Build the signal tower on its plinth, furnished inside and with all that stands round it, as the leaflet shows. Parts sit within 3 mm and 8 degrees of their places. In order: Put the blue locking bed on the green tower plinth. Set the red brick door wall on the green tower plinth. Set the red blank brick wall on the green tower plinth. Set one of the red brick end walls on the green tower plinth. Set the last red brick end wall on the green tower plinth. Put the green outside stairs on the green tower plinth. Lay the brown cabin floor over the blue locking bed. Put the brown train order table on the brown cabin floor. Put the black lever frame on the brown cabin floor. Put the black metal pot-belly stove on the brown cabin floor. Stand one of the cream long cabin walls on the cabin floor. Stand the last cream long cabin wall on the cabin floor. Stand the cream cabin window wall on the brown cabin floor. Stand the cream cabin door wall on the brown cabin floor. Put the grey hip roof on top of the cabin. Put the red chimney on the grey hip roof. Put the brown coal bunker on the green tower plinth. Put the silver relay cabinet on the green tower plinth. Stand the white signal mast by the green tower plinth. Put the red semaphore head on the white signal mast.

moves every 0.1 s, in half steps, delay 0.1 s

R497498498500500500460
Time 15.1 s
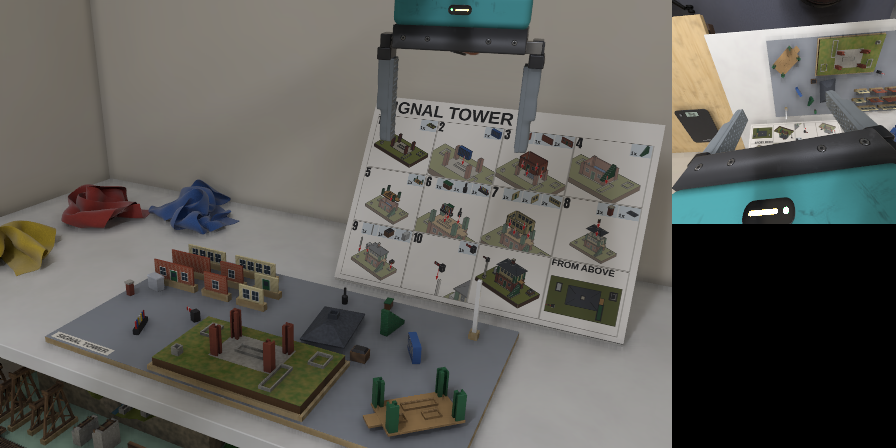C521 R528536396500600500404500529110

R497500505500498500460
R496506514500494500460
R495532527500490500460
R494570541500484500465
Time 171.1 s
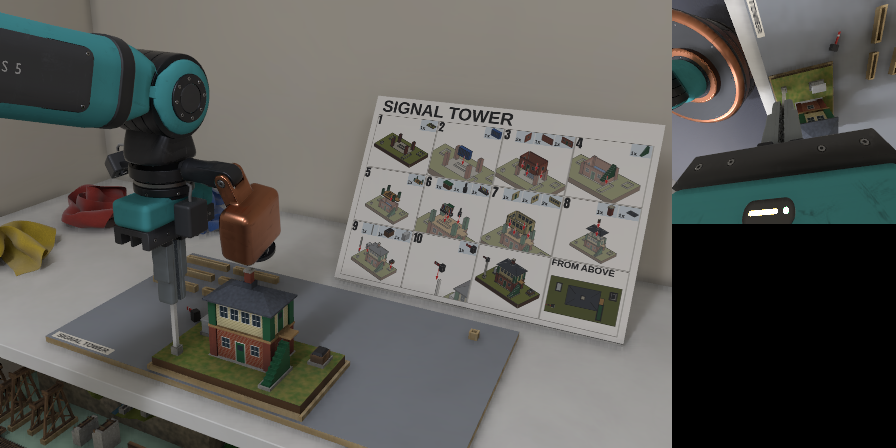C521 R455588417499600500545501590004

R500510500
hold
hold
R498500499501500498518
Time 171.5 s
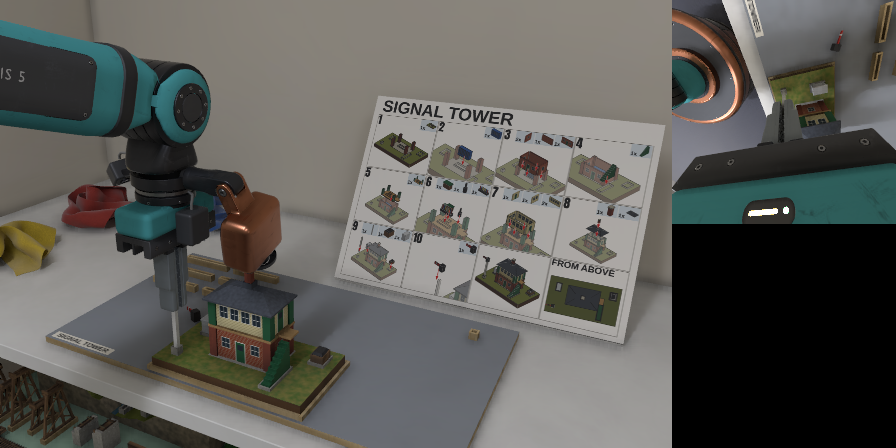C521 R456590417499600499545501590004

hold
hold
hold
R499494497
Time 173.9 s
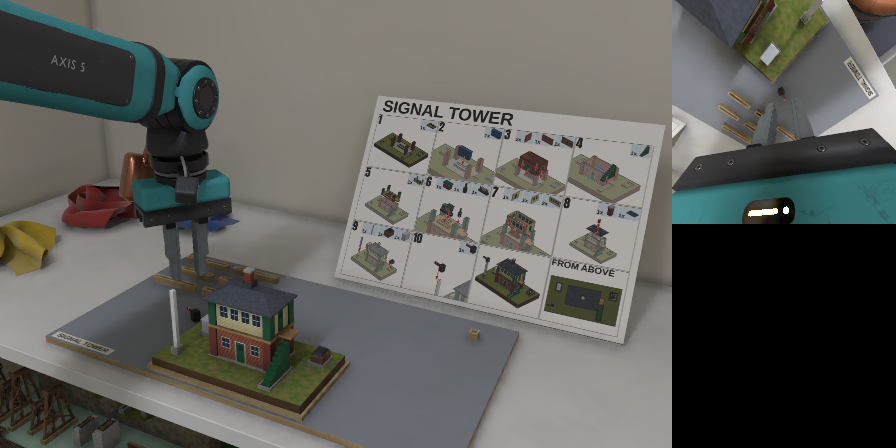C521 R454594443501600500417501444022

R497532501
R498514499500498500500
hold
hold
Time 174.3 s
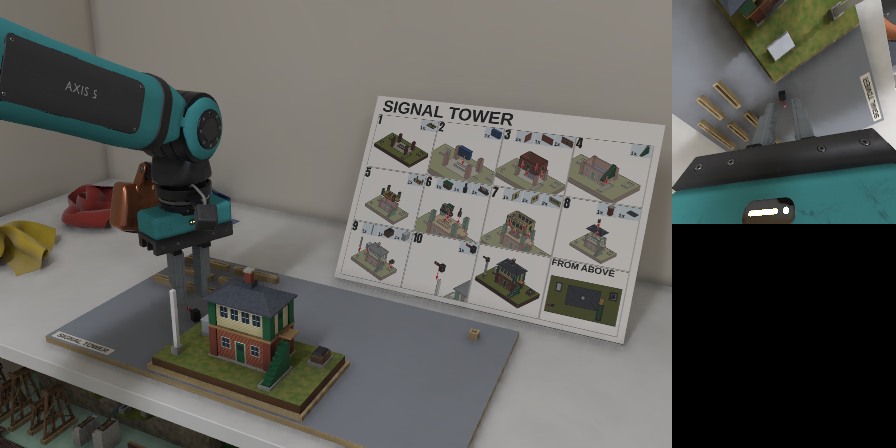C521 R454602444500600500426500432022

hold
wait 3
R504510493500502500500
R509524489500504500500
R509534489
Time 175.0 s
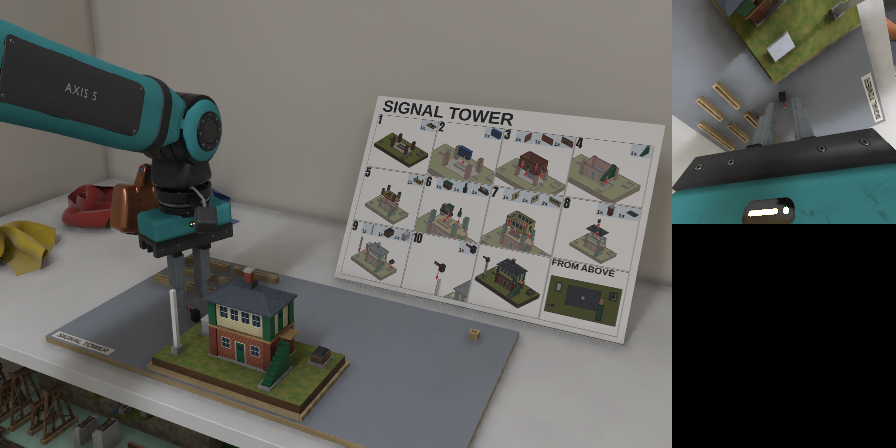C521 R454604444500600500426500433022

R506532494
R499520497
hold
R498498499
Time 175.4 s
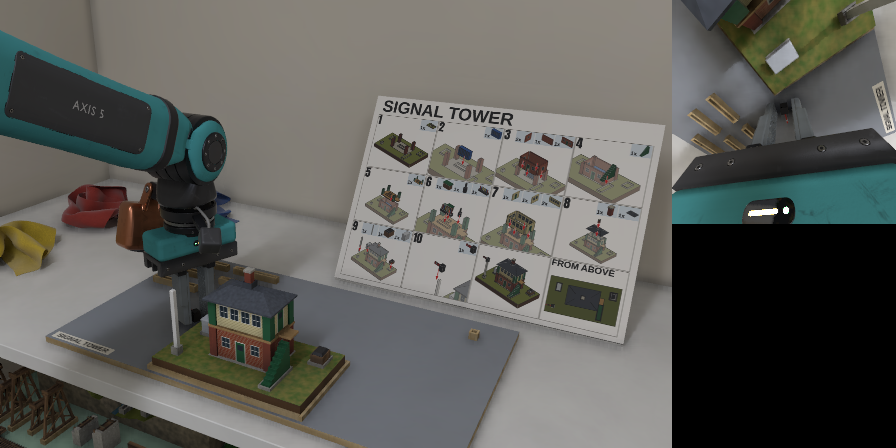C521 R455609443500600499425500434022

hold
hold
R498498499502502501478
hold
hold
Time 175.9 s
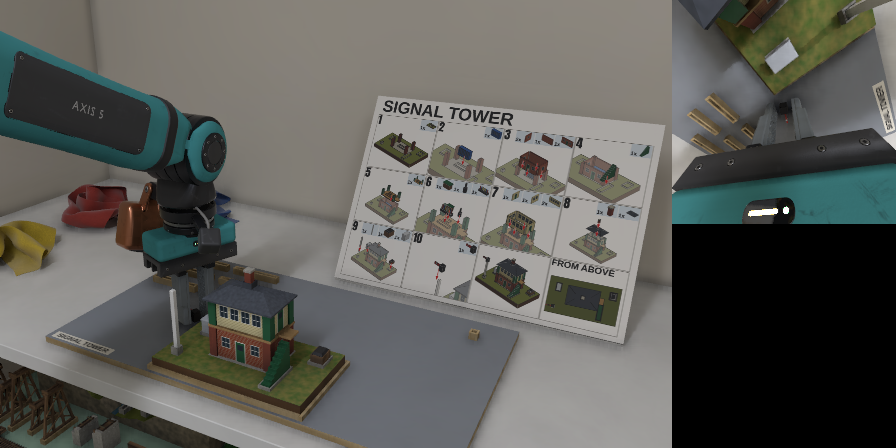C521 R455609443500600500425500434022

R501498498
hold
hold
hold
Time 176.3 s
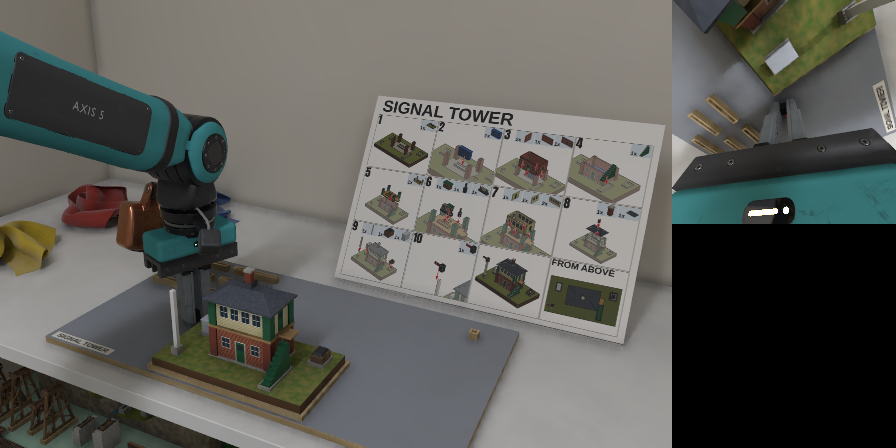C521 R455609443500600500424500434009

hold
R498494499
R499478497
R499456495500498500500
R498426476500490500500
R495408453498480499500
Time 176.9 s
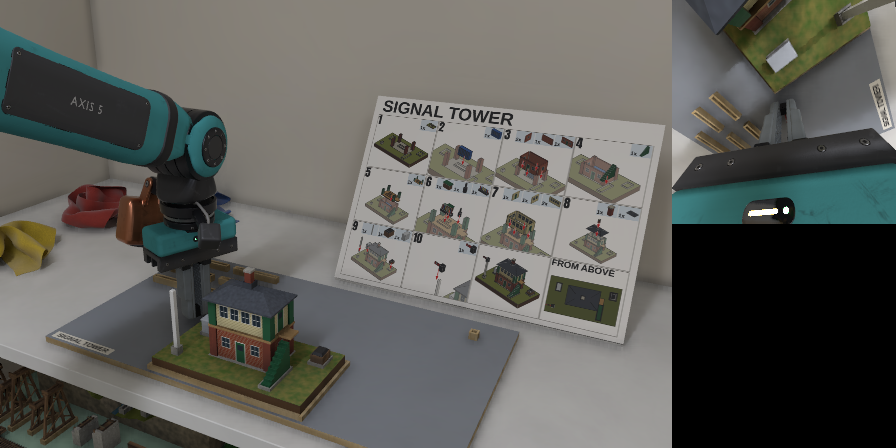C521 R456606443500600500425500434009

R494400427500468500500
R494404408500460500500
R493414403500458500500
R491426409498462499500
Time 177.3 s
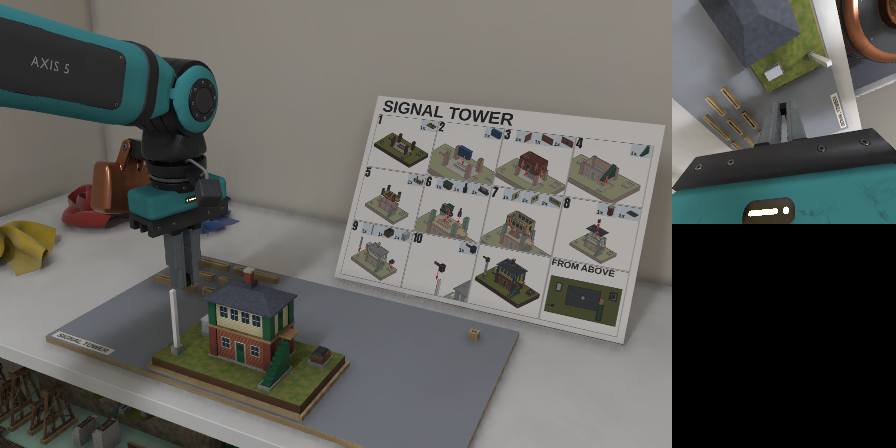C521 R455588430500600501440501420009

R493454429498470499500
R496482451498480499500
R499500474497488501500
hold
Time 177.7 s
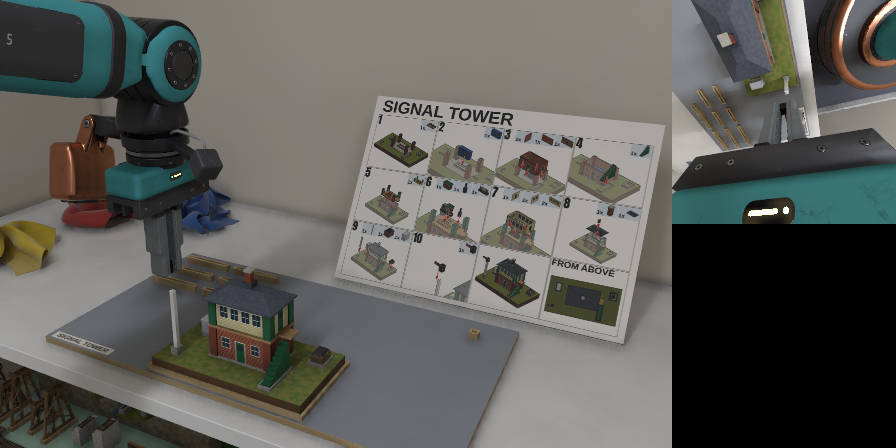C521 R454580418500600501455501411009

hold
R498498499
hold
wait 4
R508506495
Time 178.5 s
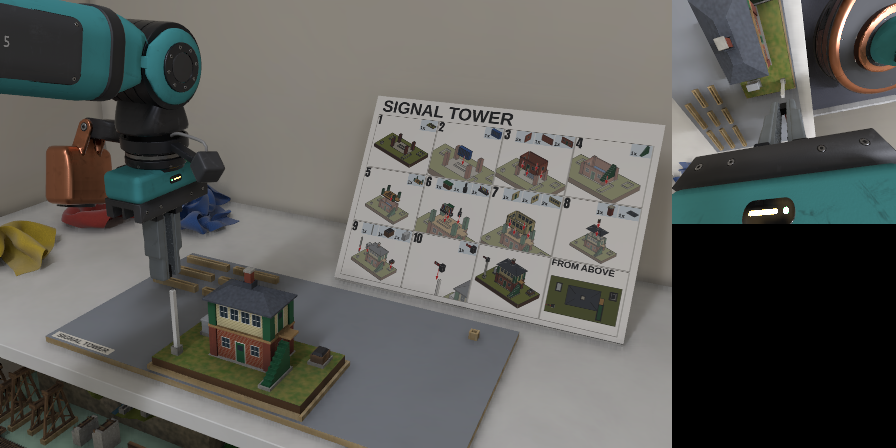C521 R454581417500600500456500410009

R514512492501502498500
R512514491
R506510494
R501506498500500500500
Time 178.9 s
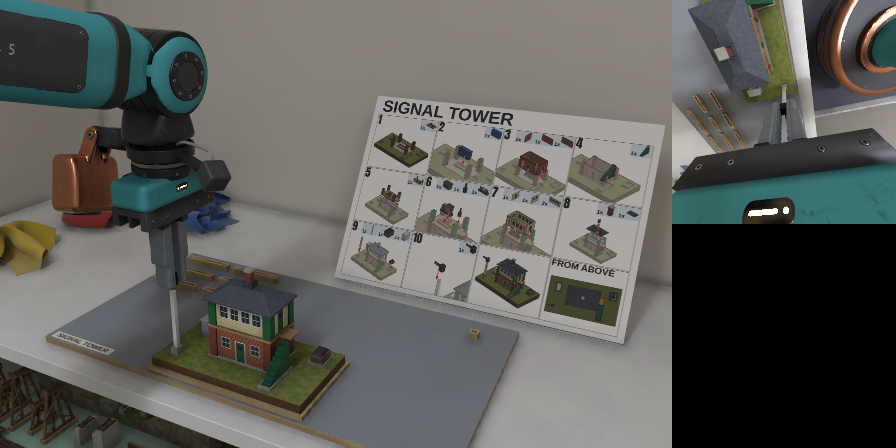C521 R456583416500600500455500411009

R500508500
R498508499
R499508497
R499504497
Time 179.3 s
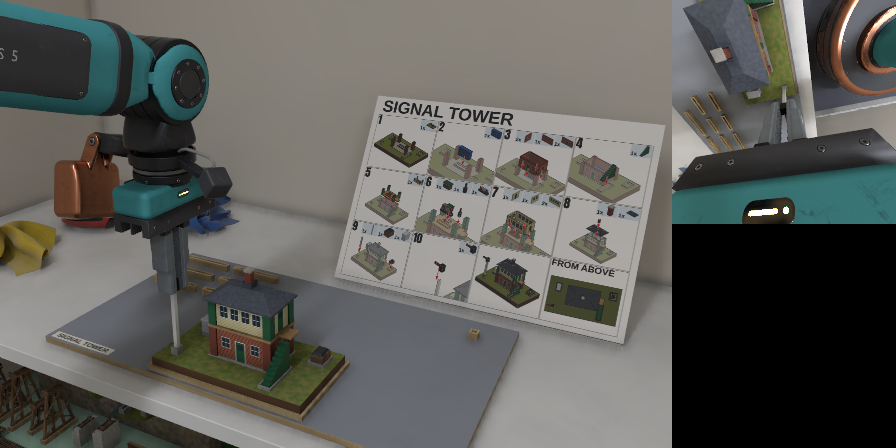C521 R456585416500600500455500410009

R498502499
hold
R496500500
R498504499
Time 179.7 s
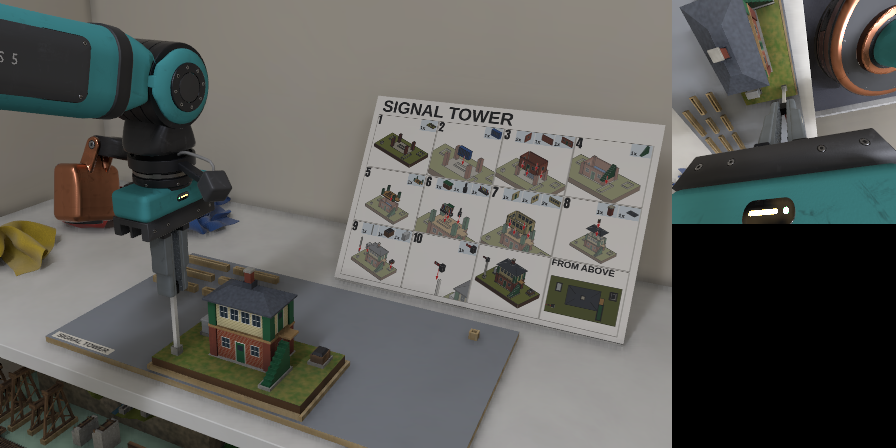C521 R456585416500600500455500411009

R498508499
R498508499
R498508499
hold
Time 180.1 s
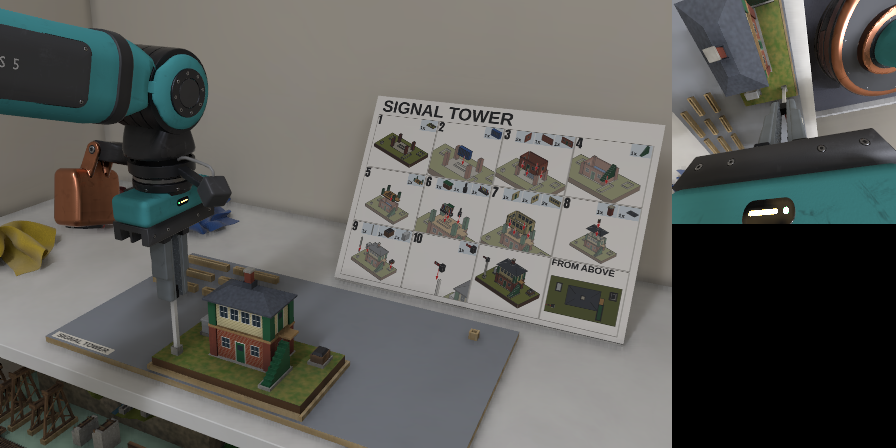C521 R455587417500600500455500411009

hold
hold
R499500497500500500521
hold
hold
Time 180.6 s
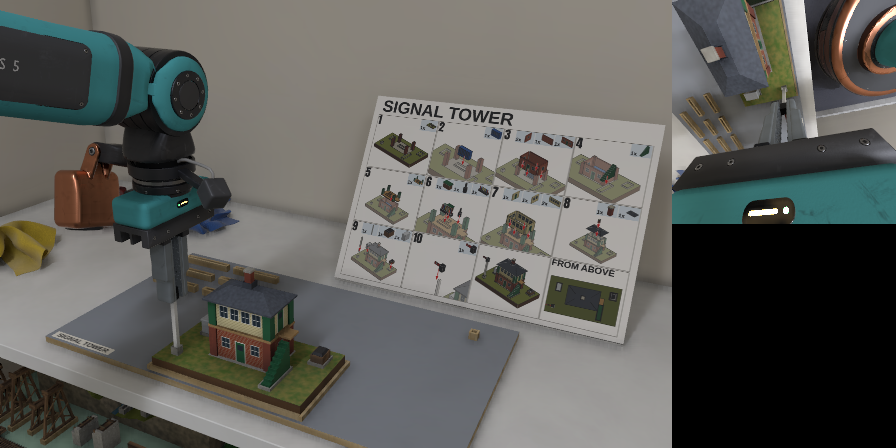C521 R455587417500600500455500410015

hold
R498486499
R498466499
R492438502
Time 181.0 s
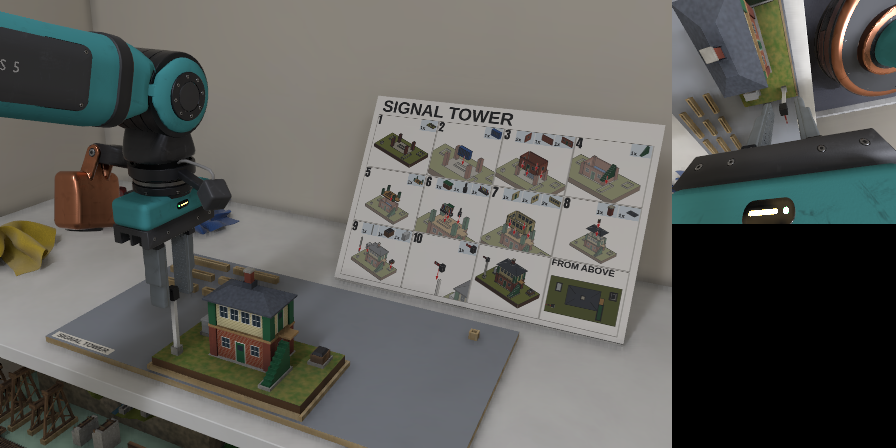C521 R455587416500600500455500411030

R479416508
R471412513
R469428514
R478454510
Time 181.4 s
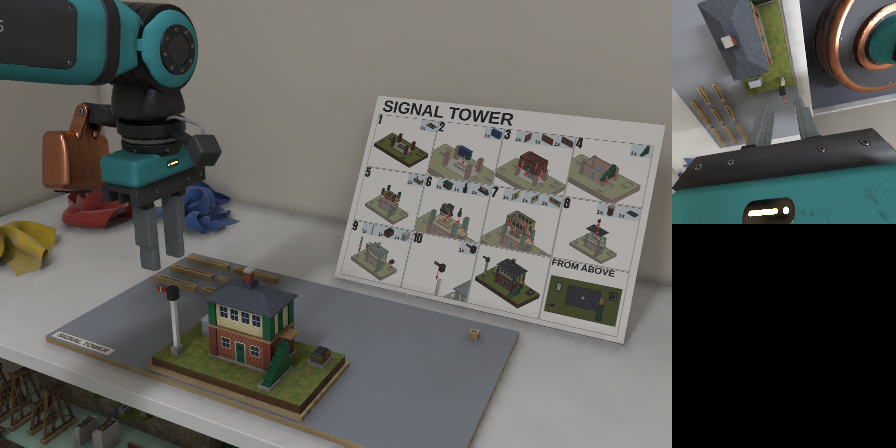C521 R452573418500600500455500410030

hold
R496492500
hold
hold
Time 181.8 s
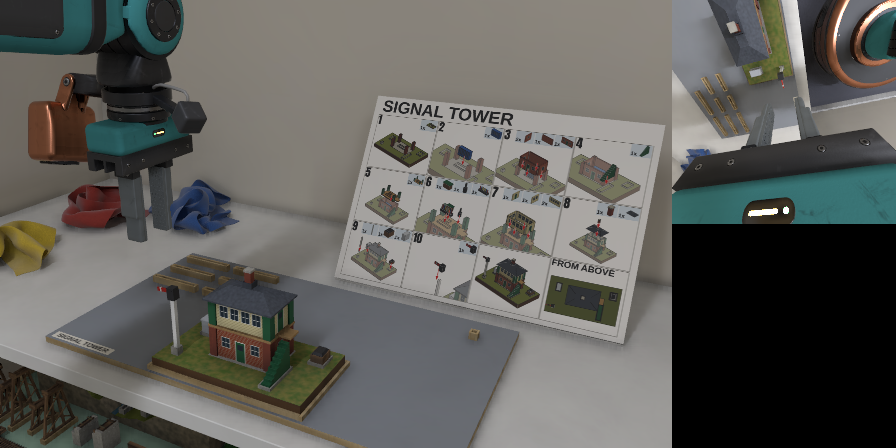C521 R450569419500600500455500410030

hold
hold
hold
hold
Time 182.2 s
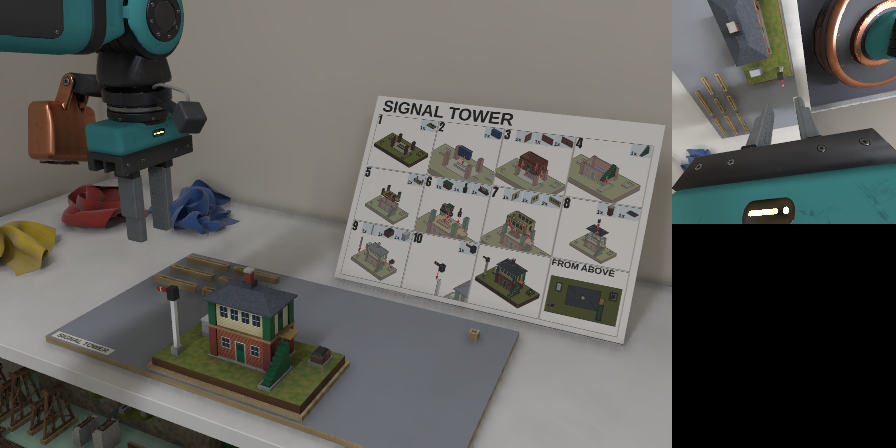C521 R450569419500600500455500410030

hold
hold
hold
hold
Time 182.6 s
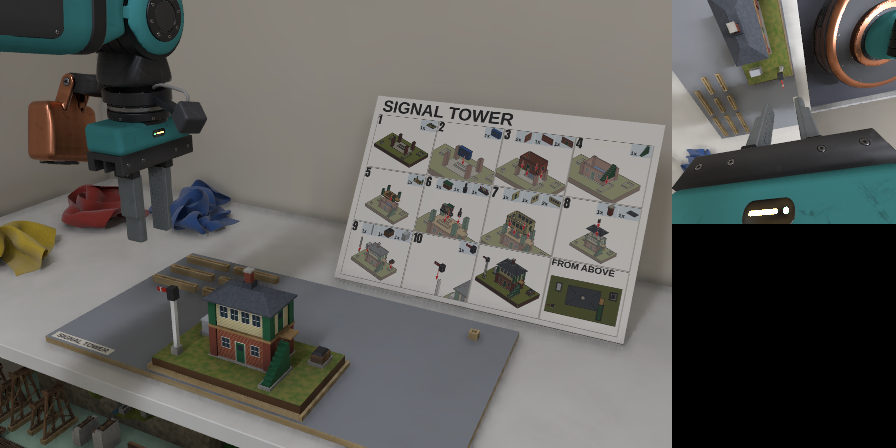C521 R450569419500600500455500410030

done
